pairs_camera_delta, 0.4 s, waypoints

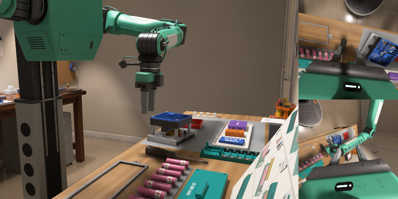R -128 -374 762, 31 60 74, 30 -80 52, 50. L -4 31 842, -4 99 17, 41 -14 90, 42. Base. Camera 309, -1 -99 -15

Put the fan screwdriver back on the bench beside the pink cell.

R: position x=+0 y=+1 z=-1 rotation rx=+0.0 ry=+0.0 rz=+0.1 | L: position x=-16 y=-7 z=+11 rotation rx=+0.5 ry=-0.1 rz=+0.4 | base forward=+0 left=+0 turn_left=+0.0
